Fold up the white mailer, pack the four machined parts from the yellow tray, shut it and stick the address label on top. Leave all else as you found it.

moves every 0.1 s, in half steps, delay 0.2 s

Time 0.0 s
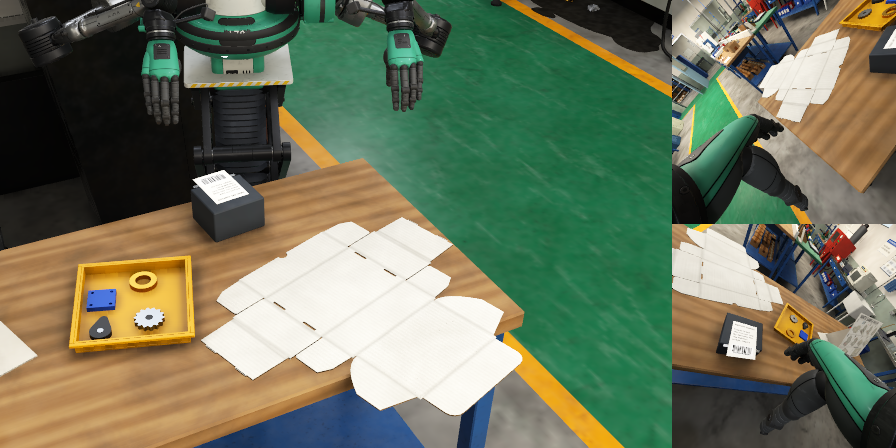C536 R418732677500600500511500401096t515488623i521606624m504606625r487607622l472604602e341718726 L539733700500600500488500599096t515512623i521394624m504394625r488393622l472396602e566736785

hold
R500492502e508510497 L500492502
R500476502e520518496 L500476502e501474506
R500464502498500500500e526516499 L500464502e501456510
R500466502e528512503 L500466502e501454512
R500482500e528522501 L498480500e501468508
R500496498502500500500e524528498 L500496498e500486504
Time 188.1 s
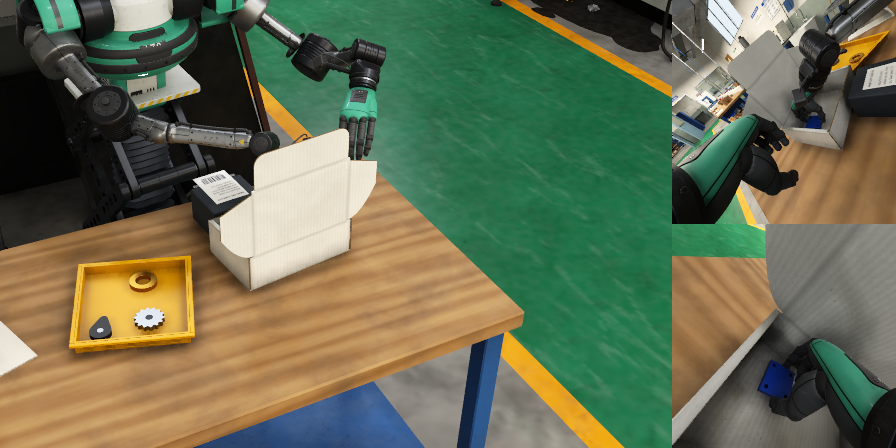C536 R490782621502600498563497422030t514517624i515578625m506545563r490543556l478542551e391729662 L513749662495597475516526595039t515480625i521426625m504426625r487425621l472423609e494744767

hold
Rt500498500i500501500
Rt500497500i500502500
Rt500495500i500504500
Rt500492500i500506500m500499505r500500503l500498504
Rt501492500i500506500m500500506r500499504l500499503
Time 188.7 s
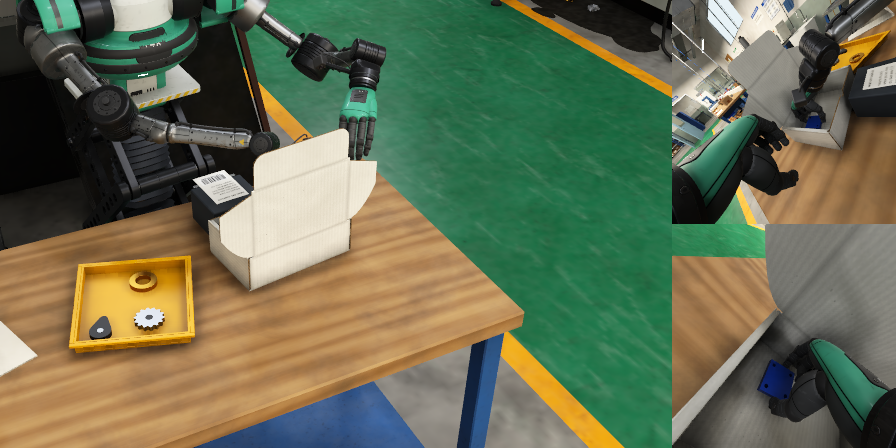C536 R490782620502600498563497422033t514515624i515581625m506545563r490543556l478542551e391729662 L513749662495597475516526595039t515480625i521426625m504426625r487425621l472423609e494744767

Rt501493500m500500506r500498507l501498506
Rm500500506r500499504l500499503
Rt501497500i501502500m500499505r500501504l500500503
Rt501499500i501501500m500499504r500499504l500499503
R500498502t500504500i500496500r500499503
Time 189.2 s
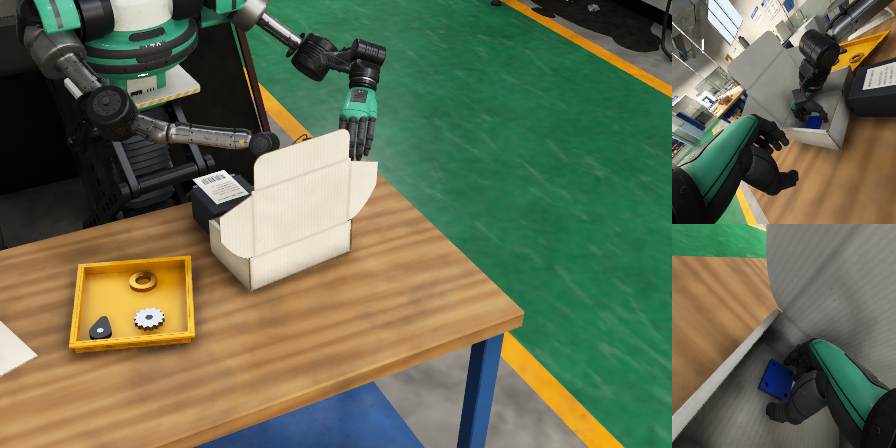C536 R490782620502600498563497422043t515507624i515587625m506544569r490541561l478540555e391729662 L513749662495597475516526595039t515480625i521426625m504426625r487425621l472423609e494744767

R500496502t500512500i500489500m500500499r500499500l501500500
R498490500t500518499i501483499m500500497r500500497l501501497e497488492
R498484500t500499500i500501500m500500501r500500501l501500501e497484488
R495456507i500507500m500500502r500500502l500500502e490482481
R487422515r500500502l500500502
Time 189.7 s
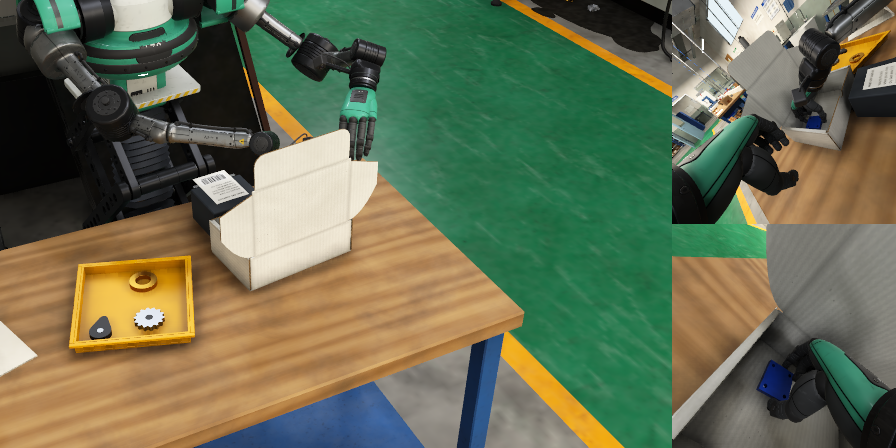C536 R490781621502600498563497422031t515515624i515578625m506543573r490540564l479539558e390728661 L513749662495597475516526595039t515480625i521426625m504426625r487425621l472423609e494744767

R486394518i500503500l500500501
R482392520 L498498500
R463408510500498502500
R435432494502496502500
R411460477502492502500
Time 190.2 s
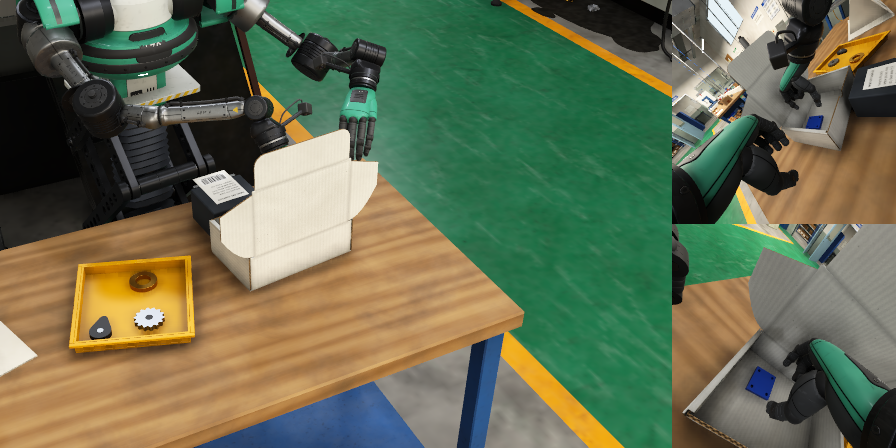C536 R488763623503600497562496422040t515509624i515585625m506543574r490540566l479539559e386722655 L513749662495597475516526595039t515480625i521426625m504426625r487425621l472423609e494744767

R400484466502490502500
R396498462502490504500
R394502462504490504500
R394500460504490502500
R395500458502490502500
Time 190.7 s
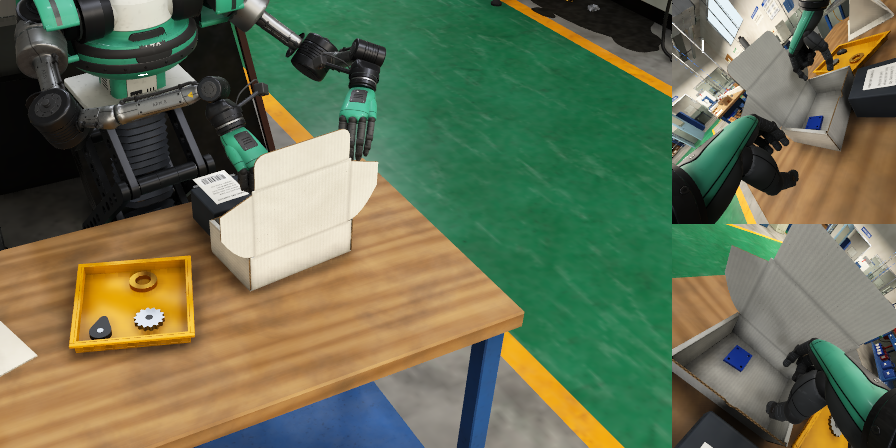C536 R465750618502600498568497426040t515509624i515584625m506543574r490540566l479539560e365724645 L513749662495597475516526595039t515480625i521426625m504426625r487425621l472423609e494744767

R401500450502490502500
R409502439502492502500
R422504425502492502500e440486498
R431506414500492502500
R437506408500494500500
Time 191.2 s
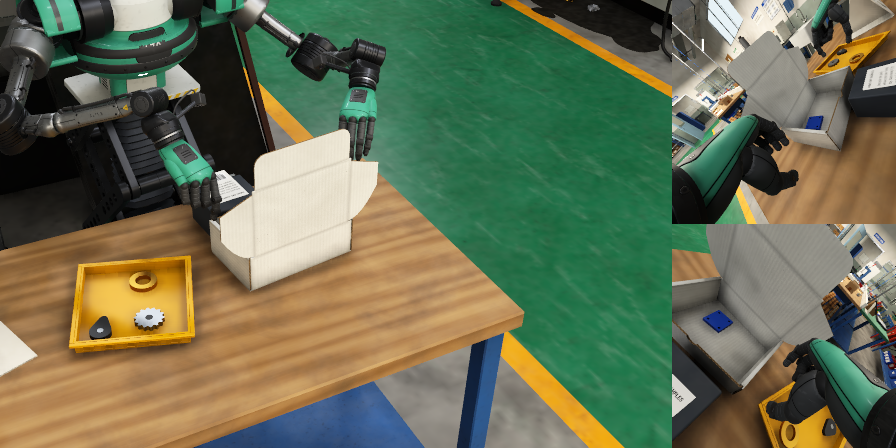C536 R440751608501600500573499432040t515509624i515584625m506543574r490540566l479539560e340726643 L513749662495597475516526595039t515480625i521426625m504426625r487425621l472423609e494744767

R439504408500494500500
R437504410500494500500
R437504410498494500500
R439506410498494500500
R439504410500494500500
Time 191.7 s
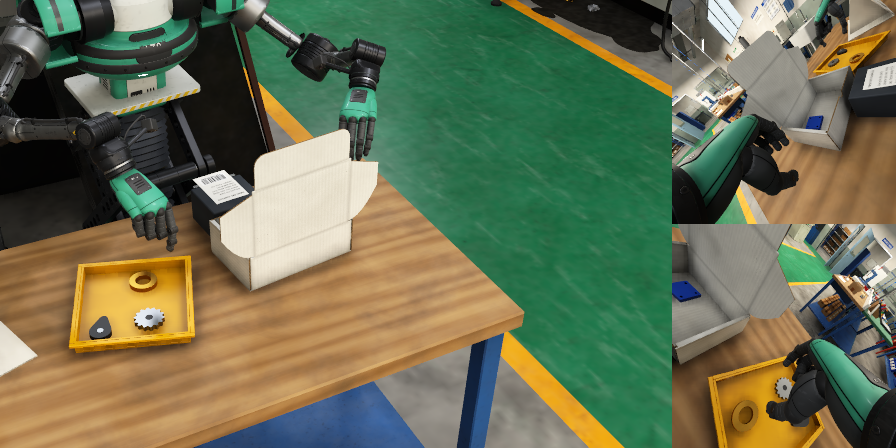C536 R420752582500600501578501438040t515509624i515584625m506543574r490540566l479539560e333723642 L513749662495597475516526595039t515480625i521426625m504426625r487425621l472423609e494744767

R439506410500494500500
R439510412498494500500
R451538433498494500500
R470572459
R486566479
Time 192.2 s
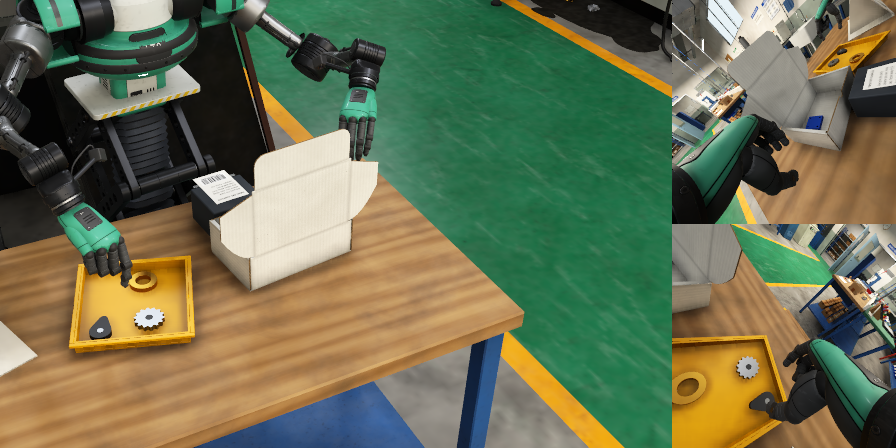C536 R403754557500600501582501442040t515509624i515584625m506543574r490540566l479539560e341718640 L513749662495597475516526595039t515480625i521426625m504426625r487425621l472423609e494744767

R495530492
R500504500
hold
R500500500t500503500i500499500
R498516500500494500500t500502500
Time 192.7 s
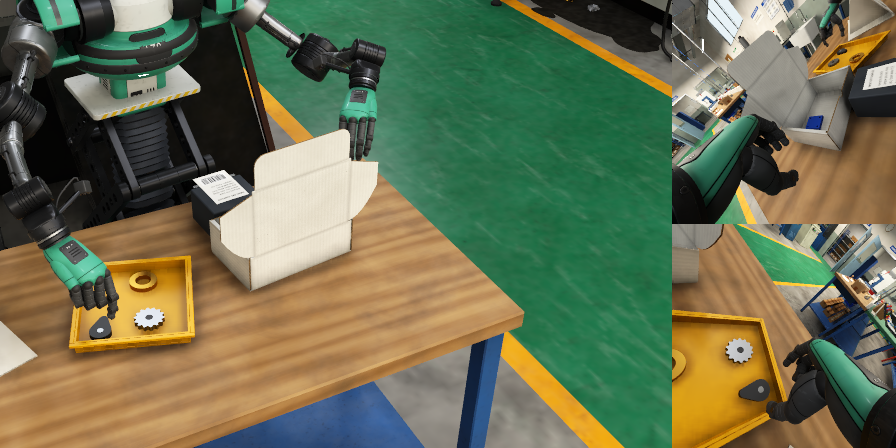C536 R399765551500600501583500444040t515509624i515584625m506543575r490540566l479539560e347718640 L513749662495597475516526595039t515480625i521426625m504426625r487425621l472423609e494744767

R498538502500486500500t500507500i500494500m500500499l500500499
R498552502500486500500t500503500i500497500m500501500l501500500
R498554500498492500500t500504500i500496500m500500499l501500500
R500544502t500499500i500499500m500500501l500500501
R500532504t500503500i500496500m500499500l499500500e520496500
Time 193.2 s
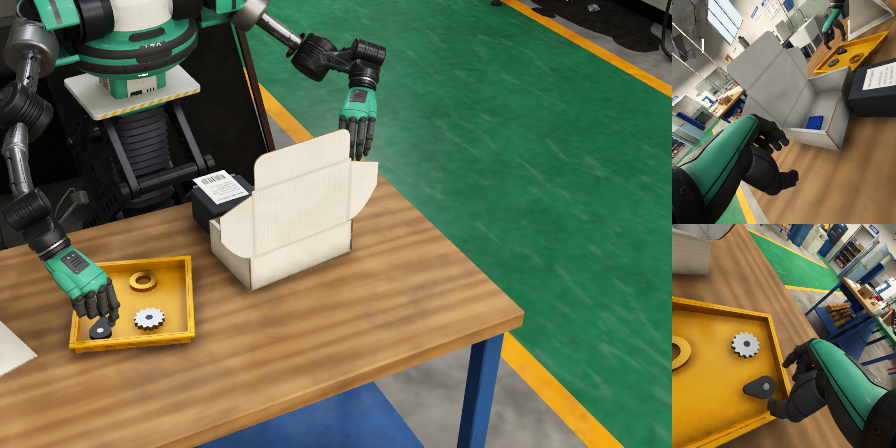C536 R398773552500600501586500450033t515514624i515580625m506544574r490540566l479539559e352717640 L513749662495597475516526595039t515480625i521426625m504426625r487425621l472423609e494744767

R498518502t500499500i499500500e520490502
Re522484502
R500504502t500499500i500502500l501500500
Rm500501500
hold
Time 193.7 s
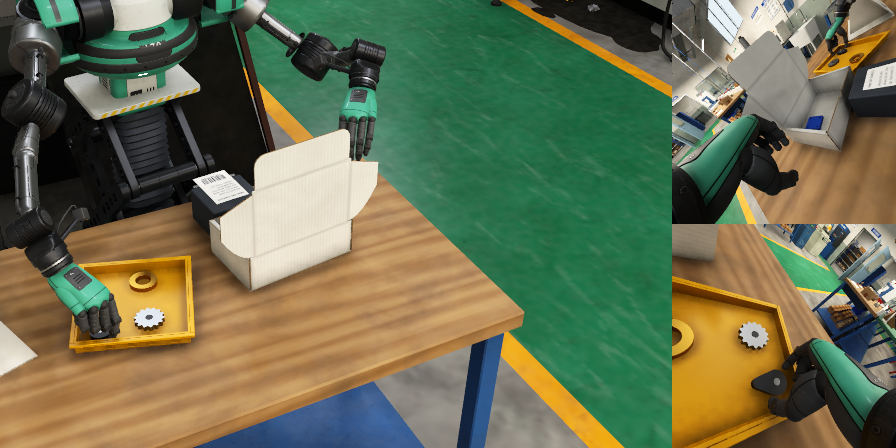C536 R398780552500600500587500451031t515515624i515579625m506543574r490540566l478539560e358716641 L513749662495597475516526595039t515480625i521426625m504426625r487425621l472423609e494744767

hold
Rt500504500i500496500
R500500500t500510500i500490500
Rt500512500i500488500e494508499
Rt500507500i500492500
Rt500501499i500498499
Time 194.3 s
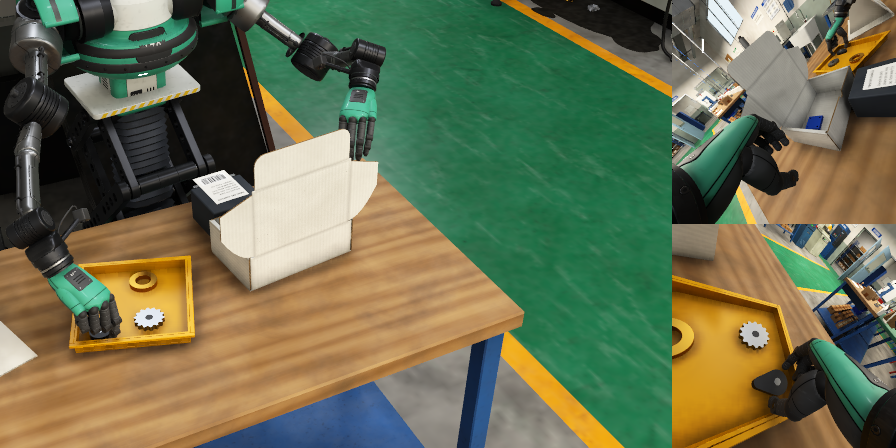C536 R398780552500600500587500451030t515516624i515578625m506544574r490540566l479539560e358715641 L513749662495597475516526595039t515480625i521426625m504426625r487425621l472423609e494744767

Rt501507498i502492498m500500497r500500497l500500498
Rt501513497i502487497
R500498502m500500497r500500497l501500497
R500488500t501516497i501485496m500500497r500500497l501501497
R498472500i501484496m500500497r500500497
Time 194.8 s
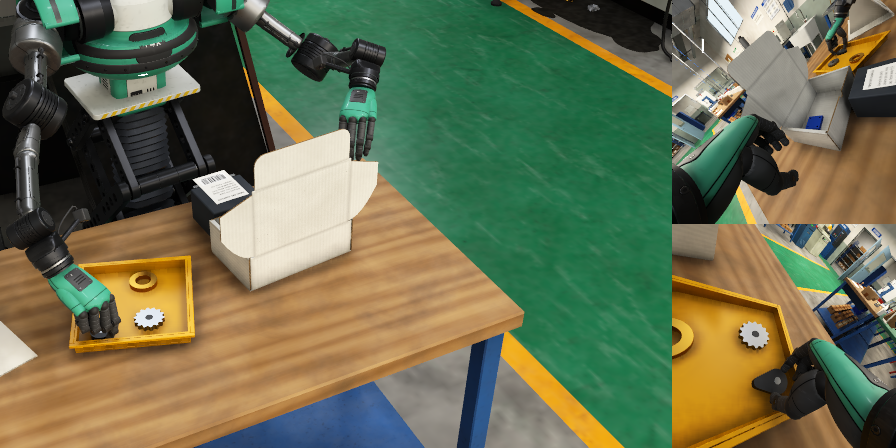C536 R398781552500600500587500451021t515522624i516571625m506544572r490540564l479539558e358716641 L513749662495597475516526595039t515480625i521426625m504426625r487425621l472423609e494744767

R498442502t501509498i501491498m500500497r500500497l500500498
R500410502t501510498i501490498m500500497r500500497l500500498
R503396508t501509498i501492498m500500497l500500498e463476490
R510400515t501508498i501493498m500500497r500501498l500501498e465476493
R517436526502502500500t499490503i498510503m500500505r500500505l500499504e466494499
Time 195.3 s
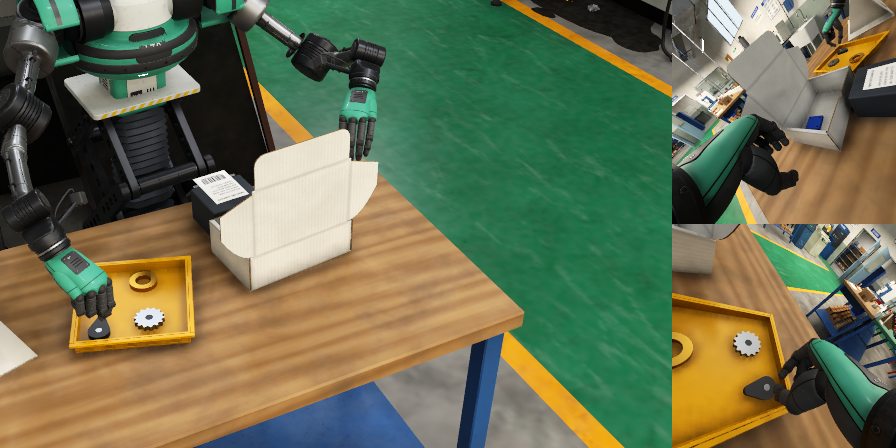C536 R398769552500600500587500451000t516536621i517557622m506544567r490540560l479540554e349718640 L513749662495597475516526595039t515480625i521426625m504426625r487425621l472423609e494744767

R514476519i498512504
Rm500500505l500499504
Rt499496501m500500502l500500502
R500500500500500500500m500500502r500500502l500500502 B501499500
B507496500
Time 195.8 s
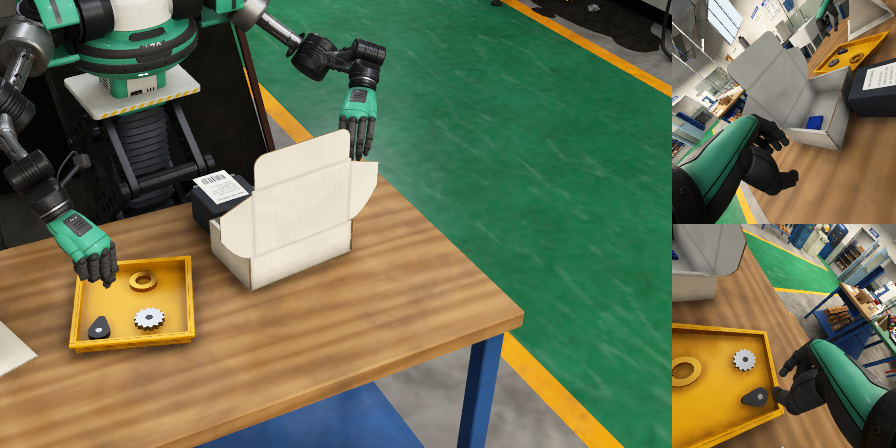C536 R401755556500600500586500450010t515529624i515564625m507544571r491540563l479539557e342716640 L513749662495597475516526595039t515480625i521426625m504426625r487425621l472423609e494744767

Rm500500502 B515492500
Rm500500502 B522489500
B523488500
B519490500
B509495500
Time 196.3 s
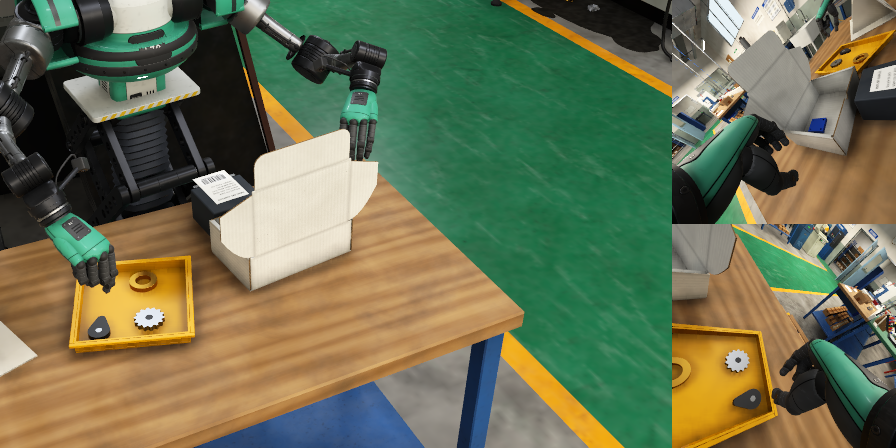C536 R401754550500600500586500450011t515528624i515565625m507543573r491540565l479539559e343716634 L513749656495596474516526595039t515480625i521426625m504426625r487425621l472423609e495744761

hold
hold
hold
hold
hold
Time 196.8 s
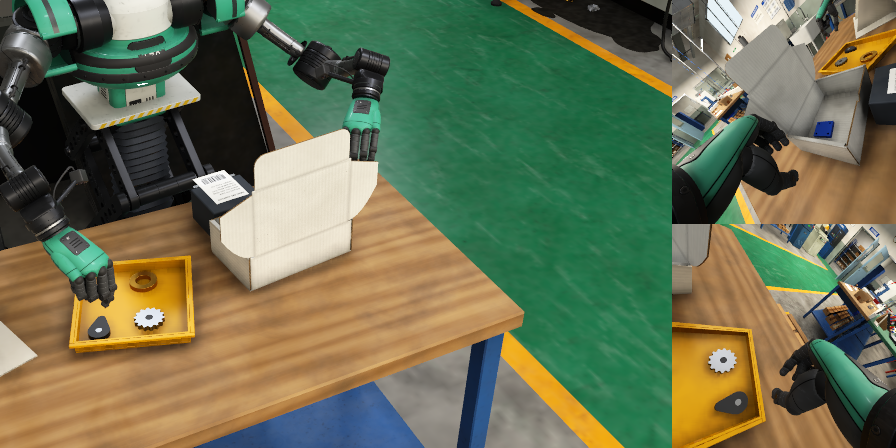C536 R402755544500600500587501450011t515528624i515565625m507543574r491540565l478539559e344716628 L514749650495597475516526595039t515480625i521426625m504426625r487425621l472423609e496744756

hold
hold
hold
hold
R489498515500510500500t500498500i500502500
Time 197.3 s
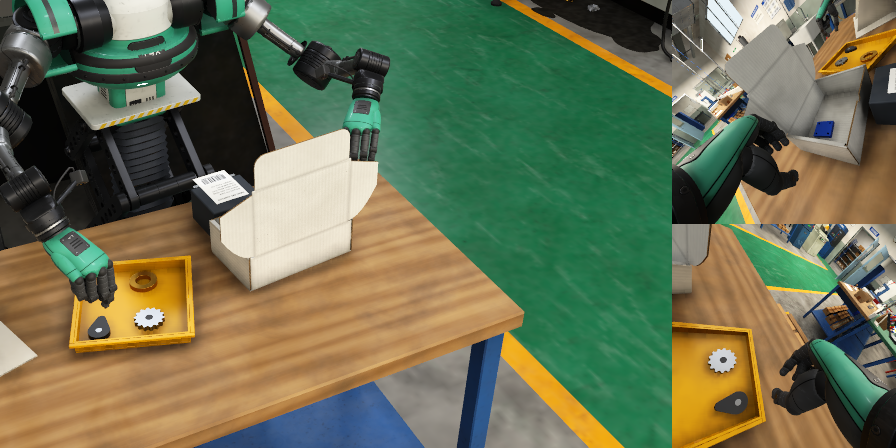C536 R402755544500600500586501450011t515528624i515565625m507543574r491540565l479539559e344716628 L514749650495597475516526595039t515480625i521426625m504426625r487425621l472423609e495744756

R479500532500522500500t500492500i500508500
R474510541500526500500t500487500i500513500
R478522540500524498500t501483500i500517500
R486544525500514498500t501484500i500516500
R497560510t500489500
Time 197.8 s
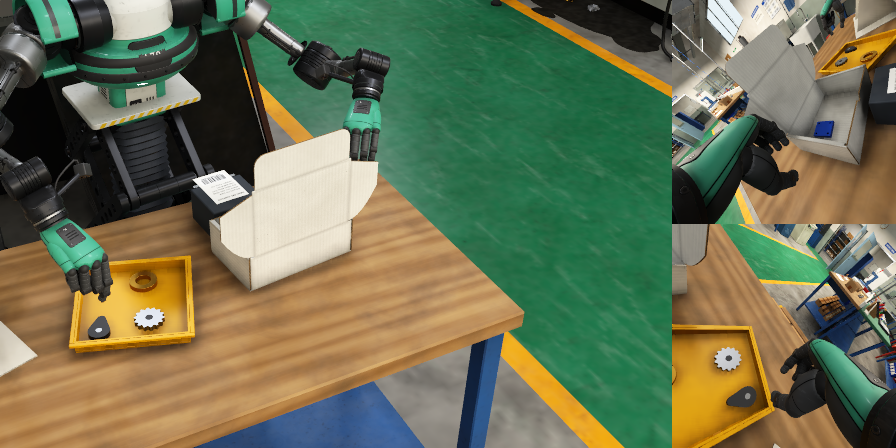C536 R399755550499600500579500439021t515522624i515572625m507544574r491540565l479539559e332720631 L514749650495597475516526595039t515480625i521426625m504426625r487425621l472423609e495744756

R500544502502502500500
hold
hold
hold
hold
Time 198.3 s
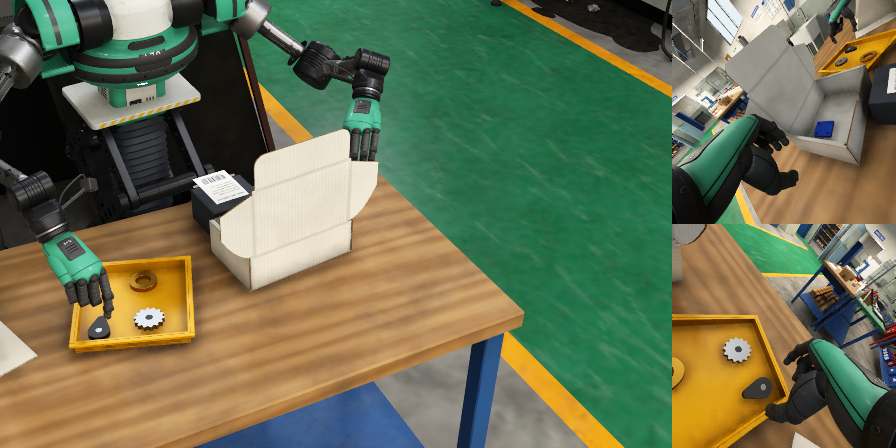C536 R397765553500600500575500434045t515506624i515588625m507544574r491540565l479539559e326724633 L514749650495597475516526595039t515480625i521426625m504426625r487425621l472423609e495744756

hold
R502524498t500506500i500495500
R502546496
R500556498i500495500
R500552498t501500500i500499500
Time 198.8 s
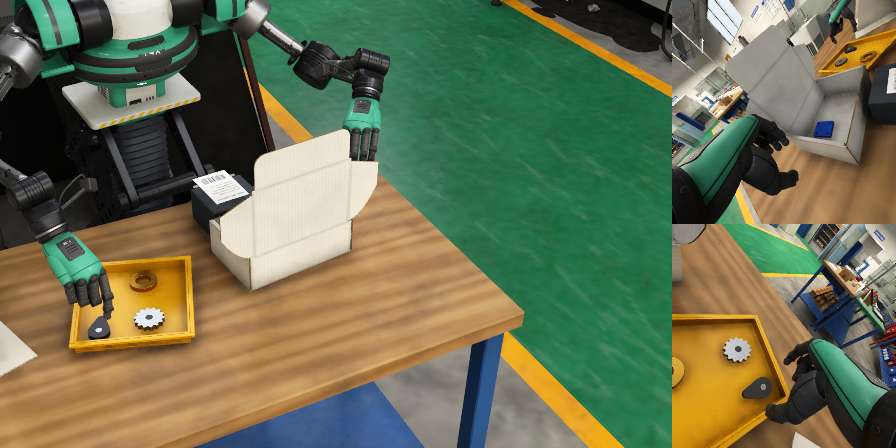C536 R397765553500600500575500434045t515506624i515588625m507544574r491540565l479539559e326725633 L514749650495597475516526595039t515480625i521426625m504426625r487425621l472423609e495744756

R500542500t500504500i500495500m500500499
R500528500t500501500i500498500m499500500
R498524500t500503500i500497500
R500522500t500509499i500491499m500500498r499500499l500501499
R500514500t500501500i499501500m500500501r499500501l501500500
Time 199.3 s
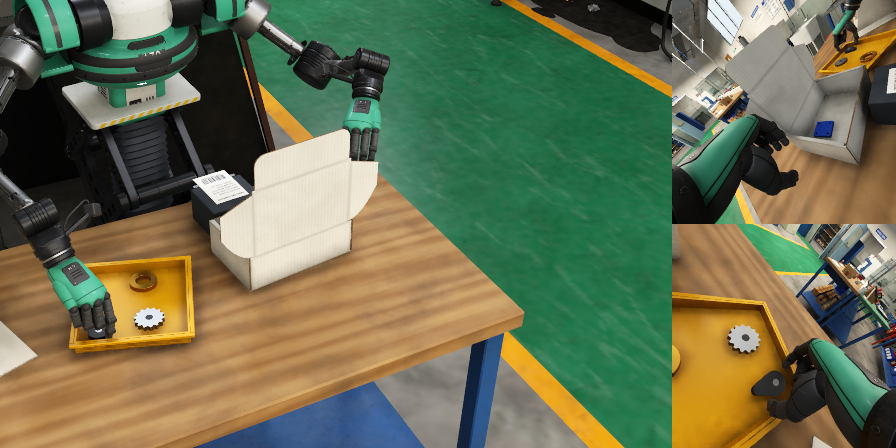C536 R397779553500600500575500434034t515513624i515580625m506544574r491540565l479539559e328729634 L514749650495597475516526595039t515480625i521426625m504426625r487425621l472423609e495744756

Rm500500501
Rr500500501l500500501
Ri500505500
Rt500502500i500499500
R500506500t500508500i500492500
R500502498t500512500i500490500
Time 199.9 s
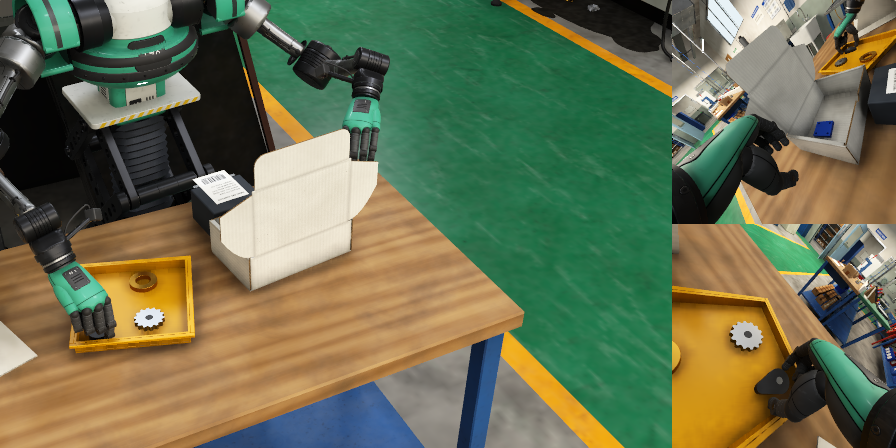C536 R397781553500600500575500434030t515515624i515577625m506543575r490540566l478539560e328730635 L514749650495597474516526595039t515480625i521426625m504426625r487425621l472423609e495744756

Rt500509500i500496500
Ri501494499m500500499r500500499l501500499
Rt501511498i502488497m500500497r500500497l501500497
Rt501516496i502483495
R500502500i501484496m500500497r500500497
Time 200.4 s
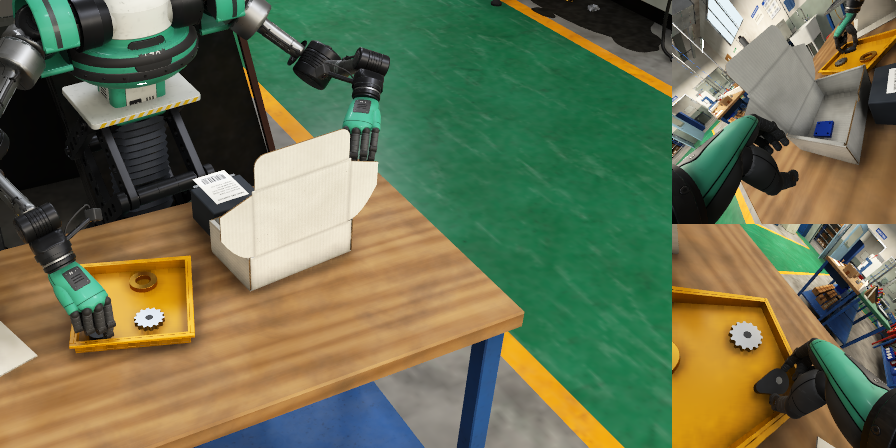C536 R397781553500600500575500434023t515520625i515572625m506544574r490540566l479539559e329730635 L514749650495597475516526595039t515480625i521426625m504426625r487425621l472423609e495744756

R500500500t501518496i501483496m500500497r500500497l501500498
R500490500m500500497l501501498
R500472500m500500497r500500497l501501498
R500436500t501512498i502489498m500500497r500500497l500500498
R500406502t500507499i501494499m500500497l500500498e489464489
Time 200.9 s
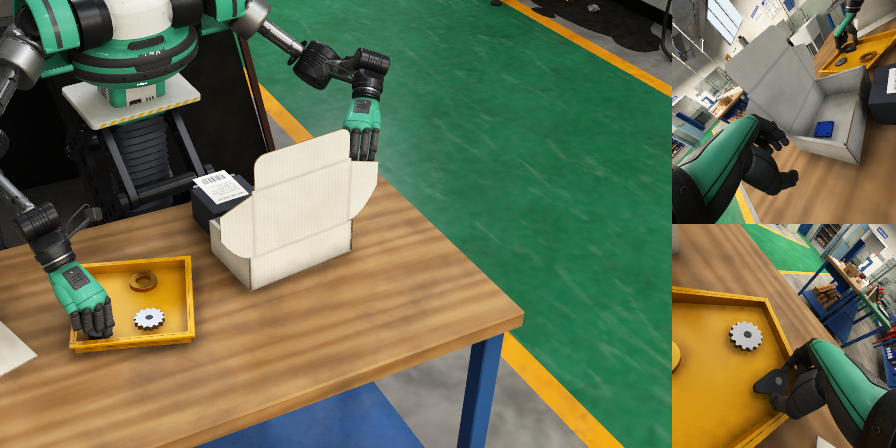C536 R397780553500600500575500434021t515521624i515570625m506544569r490540561l479540555e328730635 L514749650495597475516526595039t515480625i521426625m504426625r487425621l472423609e495744756

R505394508t500509499i502492499m500500497r500501497l500500498
R510400515t500511498i501489498m500500497l500501498
R530428541t501513497i502488497
R549460567500502500500t501513497i501487497m500501498r500501499l500501499
R558484581500504502500t501510498i501490498r500501499l500501499
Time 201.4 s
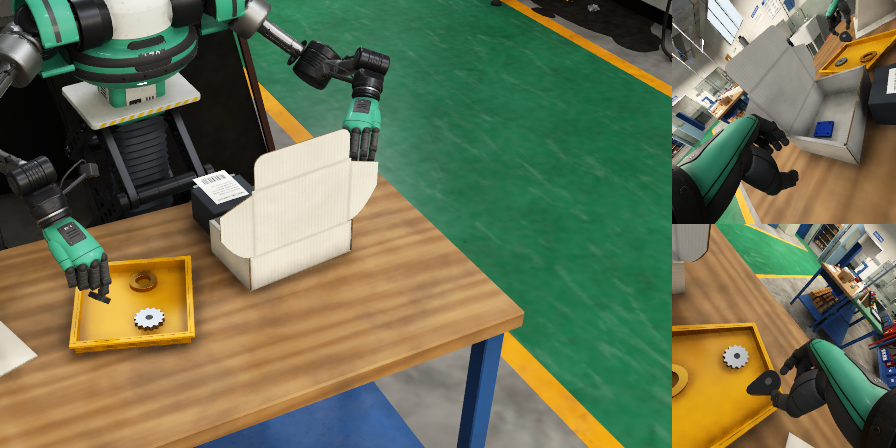C536 R399756555501600500575499434010t515528623i516563624m506544564r490541557l479541552e326722633 L514749650495597475516526595039t515480625i521426625m504426625r487425621l472423609e495744756

R558494583502504502500t499493503i498508503m500500511r500499509l500498508
R537498553502504500500t499491503l501498508
hold
R500500500m500500502r500500502
Rm500500501r500501501
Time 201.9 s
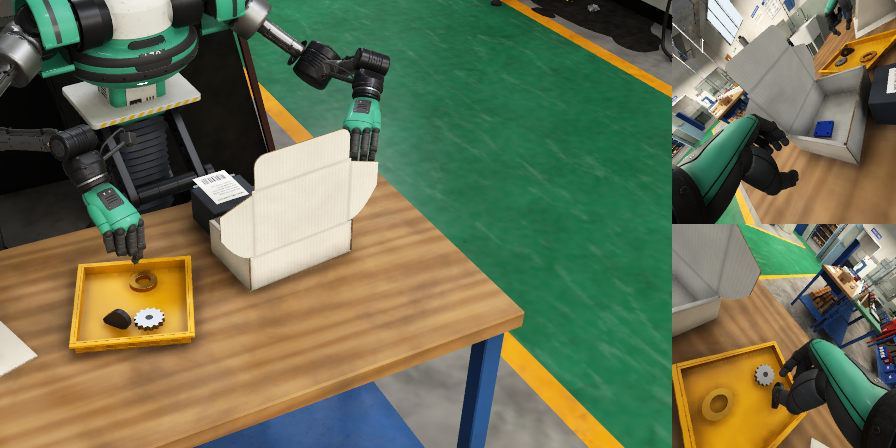C536 R412753572500600500572500431010t515529624i515565625m506543573r490540565l479539559e324723633 L514749650495597475516526595039t515480625i521426625m504426625r487425621l472423609e495744756

Rt500499500
hold
R498502498500510498500t500494500i500505500
R495506492501524494500t500492500i500507500
R493510487501532490500
R493510487501534490500
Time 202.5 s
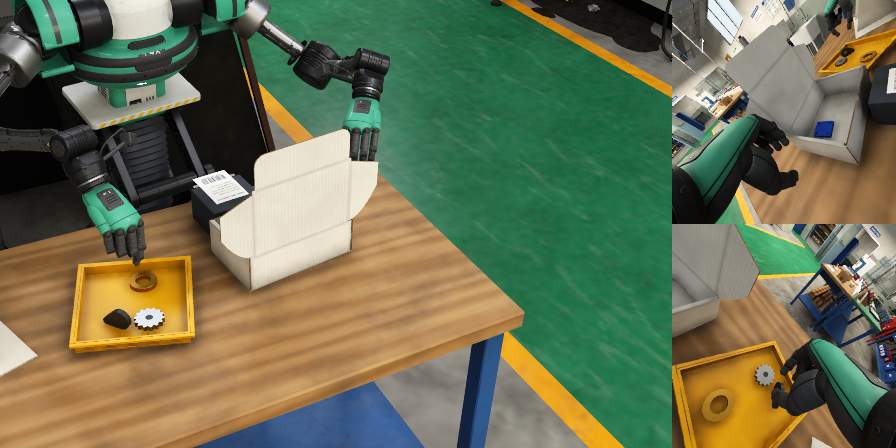C536 R412753572500600500572500430013t515527624i515567626m506543574r490541566l479539559e324723633 L514749650495597475516526595039t515480625i521426625m504426625r487425621l472423609e495744756

R493512489503534490500
R493510489503536490500
R493512489501534492500
R493510489501534492500
R493510489501534490500
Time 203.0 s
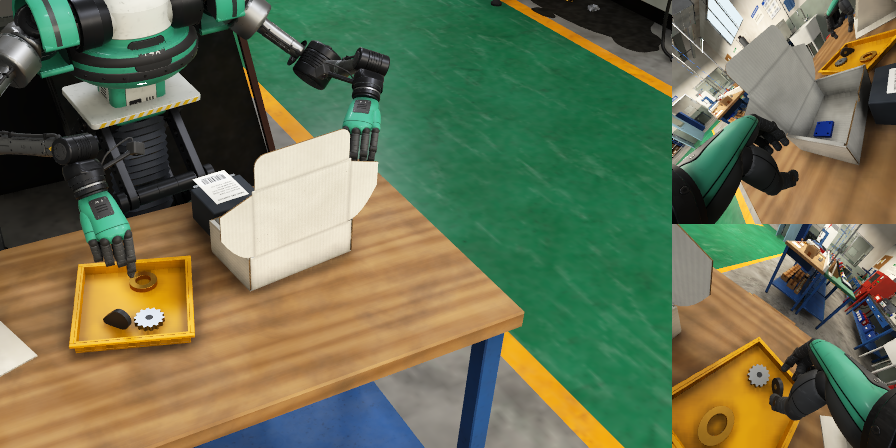C536 R410756569510599500545496411024t515520624i515574626m506543575r490541566l479539559e323725635 L514749650495597475516526595039t515480625i521426625m504426625r487425621l472423609e495744756

R493512489501534490500
R495512488501534492500
R495510488501534492500
R493510489501534490500
R493510489501534490500
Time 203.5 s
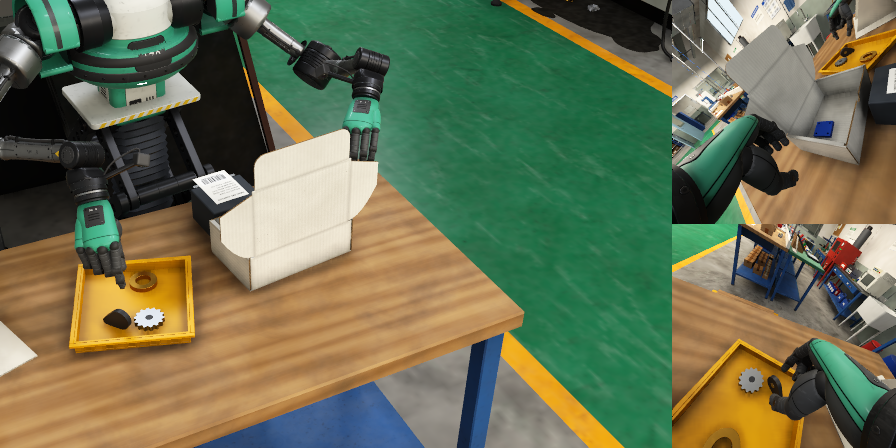C536 R408759565519598497514494401024t515520624i515574626m506543575r490541566l479539559e324728635 L514749650495597475516526595039t515480625i521426625m504426625r487425621l472423609e495744756

R493510489503534492500
R495510488503534492500e514504499
R495512490501534490500
R495512490501534490500
R493512489501534492500
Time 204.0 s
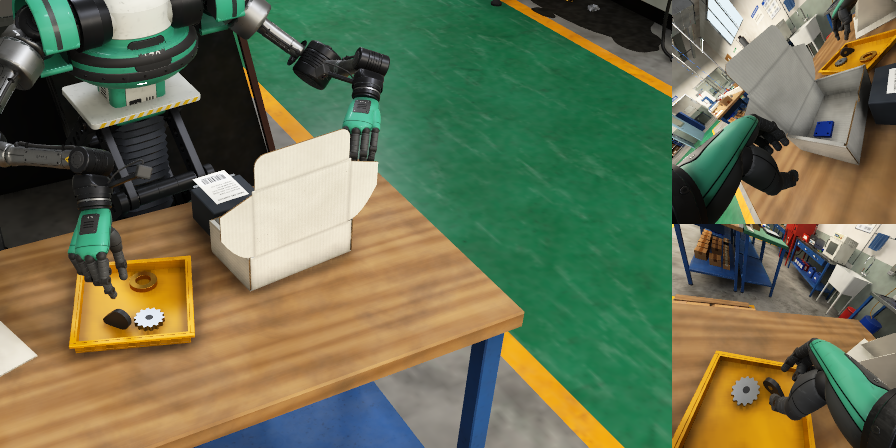C536 R407762562526596491481496402024t515520624i515574626m506543575r490541566l479539559e327730635 L514749650495597475516526595039t515480625i521426625m504426625r487425621l472423609e495744756

R493510489501534492500
R495506492501524494500
hold
hold
R500514500500500500500t500502500i500498500
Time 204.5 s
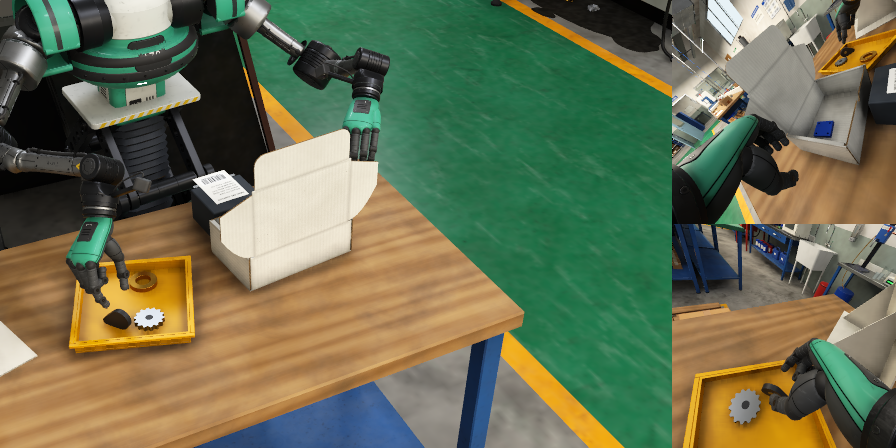C536 R406765559530594484453500412024t515520624i515574626m506543575r490541566l479539559e332733635 L514749650495597475516526595039t515480625i521426625m504426625r487425621l472423609e495744756

R498532500t500503500i500496499
R496540500t501513498i502486497m500500498r500500498l500500499
R496540500t500501500i500498500m500500499r499500500l500499500
R498538500t501510498i501491498m500500498r500500499l500500499
R498534500t500496501i499505501m500500501r500500501l500500501
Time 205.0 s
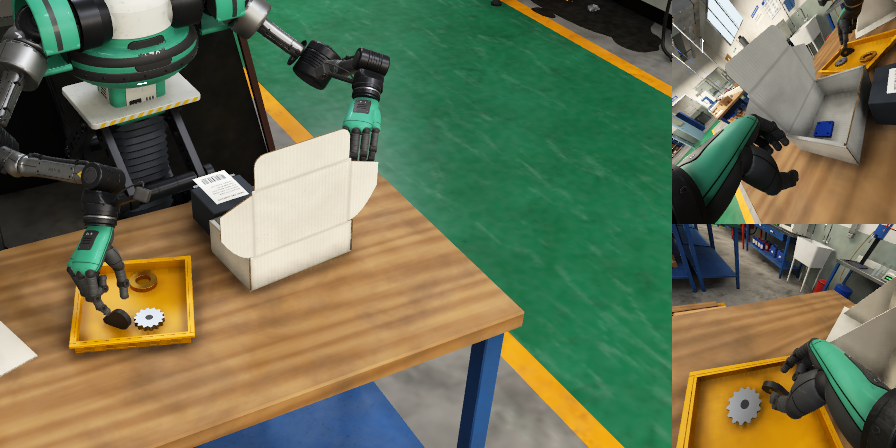C536 R405770559530594484453500412018t515523624i515569625m506543574r490541566l479539559e332735636 L514749650495597475516526595039t515480625i521426625m504426625r487425621l472423609e495744756

R498520500
Rt499495501
hold
hold
Rt500505500i500497500
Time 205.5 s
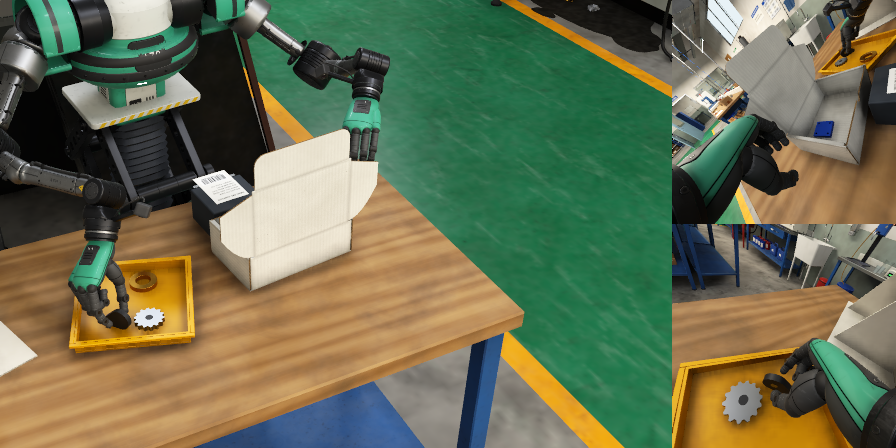C536 R405777559530594484453500412017t515524624i515569625m506543574r490541566l479539560e332737638 L514749650495597475516526595039t515480625i521426625m504426625r487425621l472423609e495744756

hold
Ri500496500
Rt500504500i500496500
Rt500503500
Rt500503500i500496500
Rt500503500i500496500
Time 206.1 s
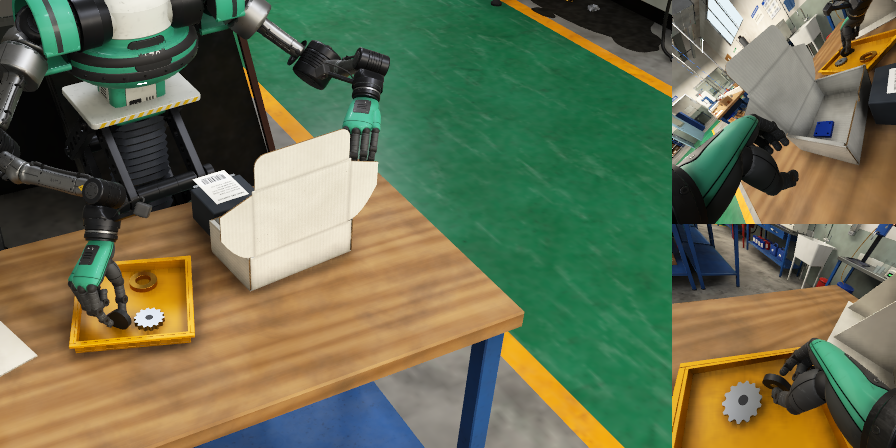C536 R405777559530594484453500412009t515530624i516565625m506543574r490541566l479539560e332737638 L514749650495597475516526595039t515480625i521426625m504426625r487425621l472423609e495744756

Rt500503500i500496500
Rt500504500i500496500
Ri500496500
Rt500504500i501496500
Rt500504500i501496500
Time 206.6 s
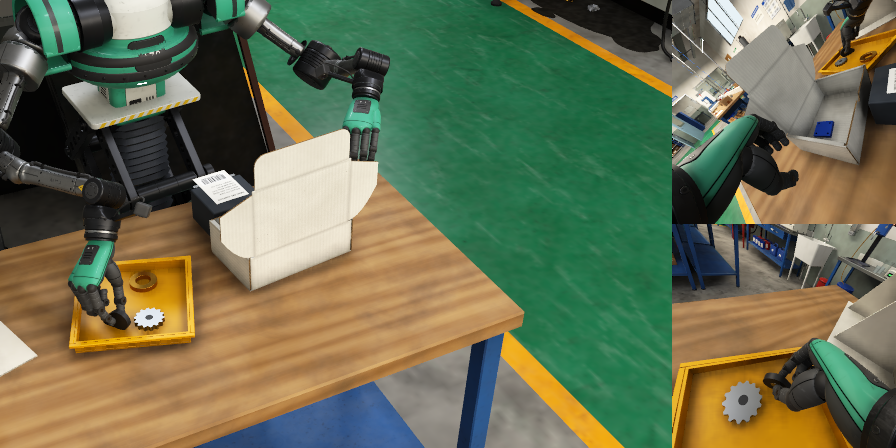C536 R405777559530594484453500412002t515534624i516559625m506543574r490541566l479539560e332737638 L514749650495597475516526595039t515480625i521426625m504426625r487425621l472423609e495744756

Rt500501500i500499500
Rt501507498i501493498m500500499r500500499l500500499
Rt501513495i502487495m500500497r500500497l500500497
Rt502517493i503484493l501500497
Rm500500497r500500497
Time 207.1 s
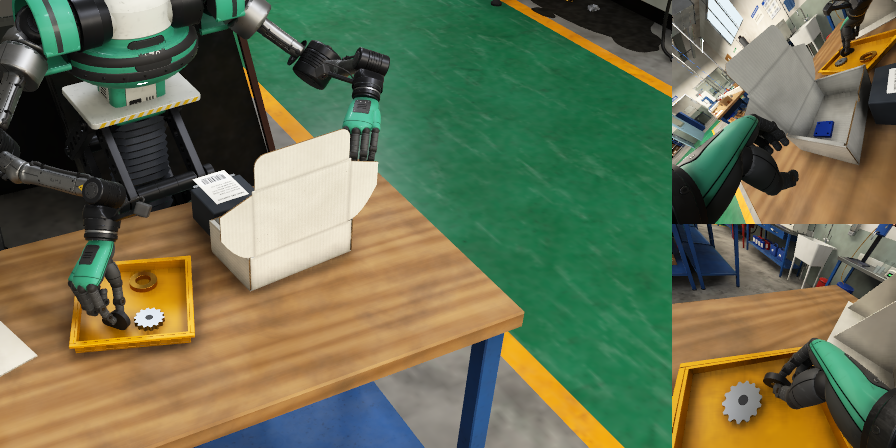C536 R405777559530594484453500412000t515536625i516557626m506543574r490541566l479539559e332737638 L514749650495597475516526595039t515480625i521426625m504426625r487425621l472423609e495744756

Rt502517494i503483493m500500497r500500497l501501497
Rm500500497
Rm500500497r500500497
Rm500500497r500500497l500500498
hold
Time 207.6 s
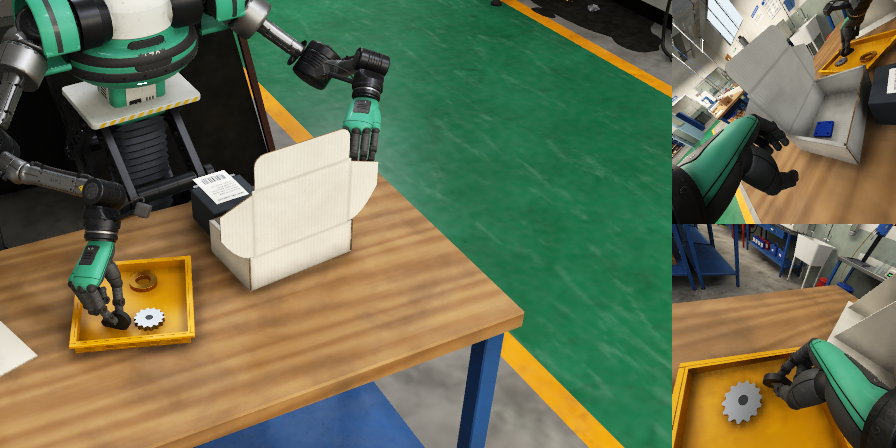C536 R405777559530594484453500412000t515537624i519556625m506543569r490540561l479540555e332737638 L514749650495597475516526595039t515480625i521426625m504426625r487425621l472423609e495744756

Ri500483493m500500497r500501497l500500498
hold
hold
Rt504516494m500501498r499501499l500501499
R500494500
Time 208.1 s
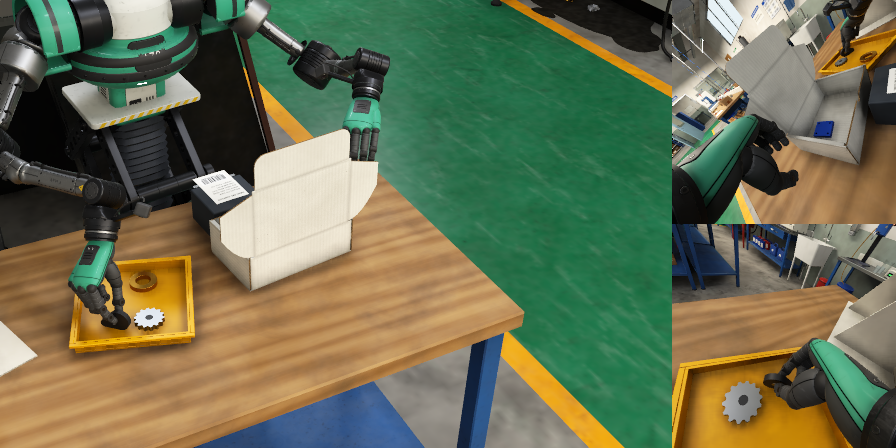C536 R405777559530594484453500412000t515537624i517557625m506544565r490541558l479540553e332737638 L514749650495597475516526595039t515480625i521426625m504426625r487425621l472423609e495744756

R500482500
R500458500m500501499r500501499l500501499e495482490
R498430500
R503412506500498500500
R510410515500494502500
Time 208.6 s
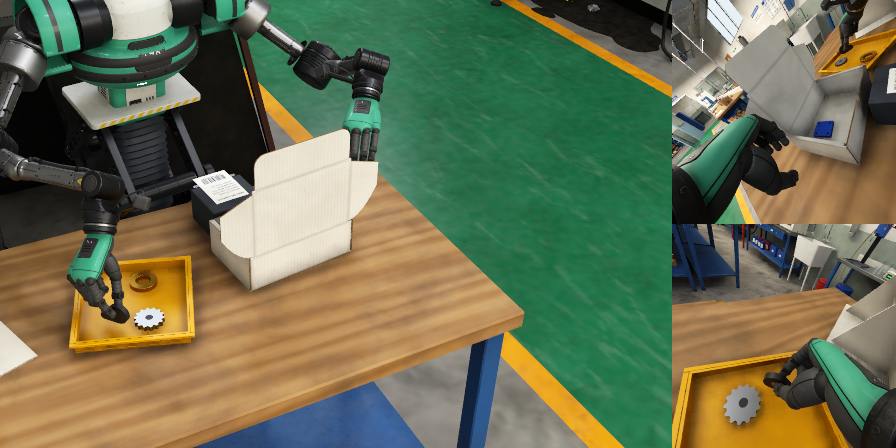C536 R405773558530594484453500412000t515537624i516556625m506545563r490542557l478541552e331735637 L514749650495597475516526595039t515480625i521426625m504426625r487425621l472423609e495744756

R523428532499486508500
R541456552497476512500
R553478567497470514500
R556488573500470516500e514496497
R554490573500470516500
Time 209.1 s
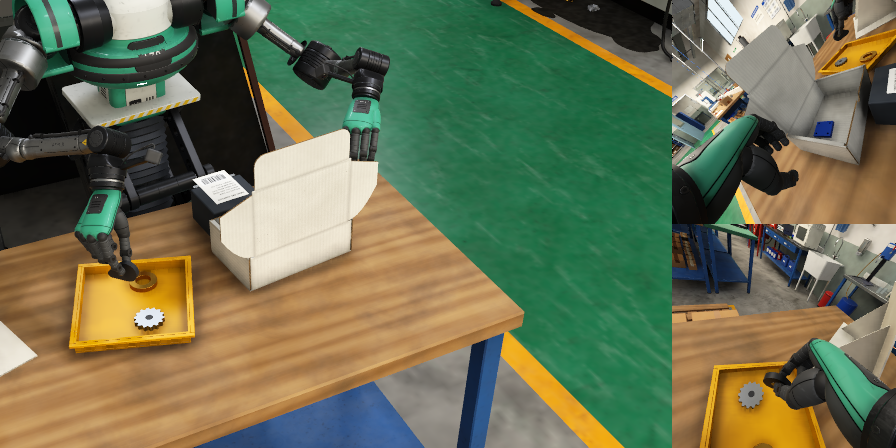C536 R410754565527595486462497408000t516537624i516556625m506545563r490543556l478542551e333730634 L514749650495597475516526595039t515480625i521426625m504426625r487425621l472423609e495744756

R554490575497468514500
R556490575497468514500
R556488573500470516500
R556490573500470516500
R556492573497468514500e538494496
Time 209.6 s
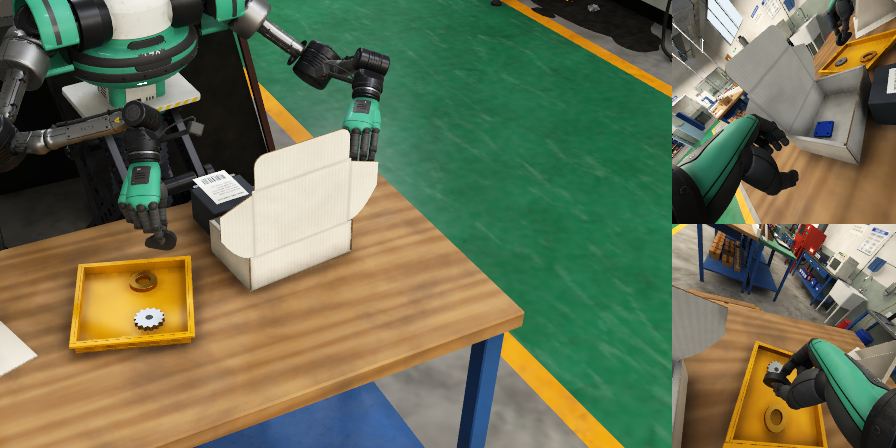C536 R426751587515598490494491401000t516537624i516556625m506545563r490543556l478542551e338730633 L514749650495597475516526595039t515480625i521426625m504426625r487425621l472423609e495744756

R557490571497468514500e542492496
R561490566497468512500e548494497
R570494553495466507500e546496501
R580498536490464501500e543498504
R583502524488464497500e539500506
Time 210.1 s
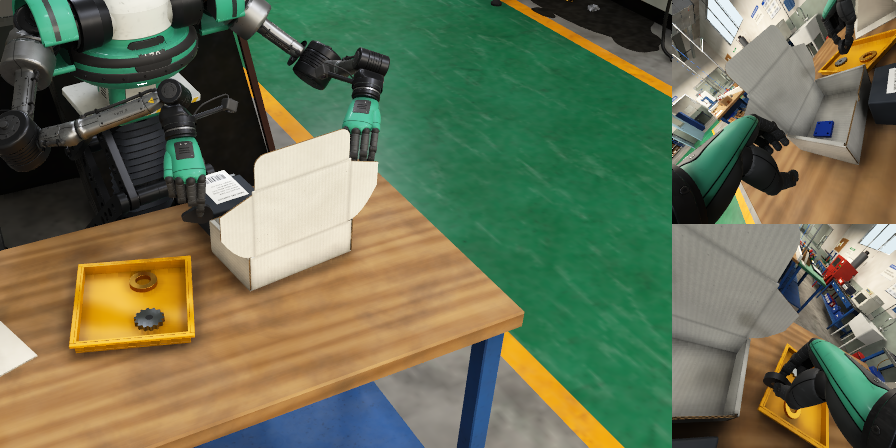C536 R441749606504599490524490404000t516537624i516556625m506545563r490543556l478542551e350729632 L514749650495597475516526595039t515480625i521426625m504426625r487425621l472423609e495744756

R584504516487466493500e537502506
R583510510485468489500e529504507
R577526506481470488500
R560544500478476484500
R537568492476488480500
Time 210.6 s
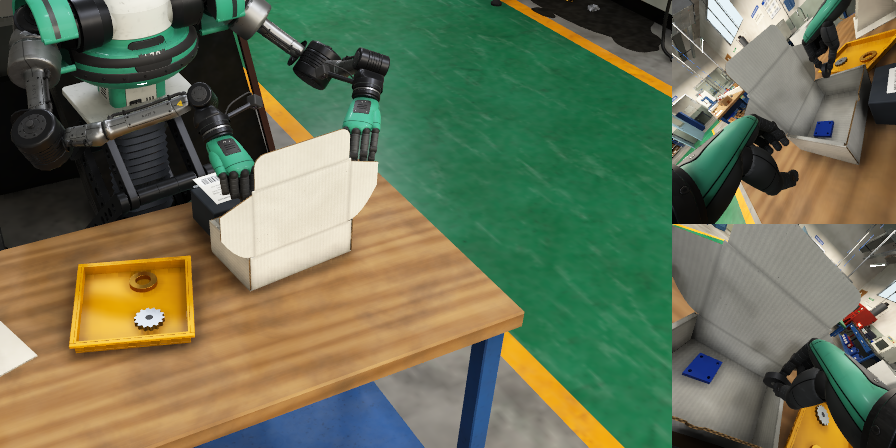C536 R464751611513597480553477418000t516537624i516556625m506545563r490543556l478542551e361729634 L514749650495597475516526595039t515480625i521426625m504426625r487425621l472423609e495744756

R519586484474498479500
R510592483474500479500
R507578487480500484500e488536519
R501552492489500489500
R499532494493500495500
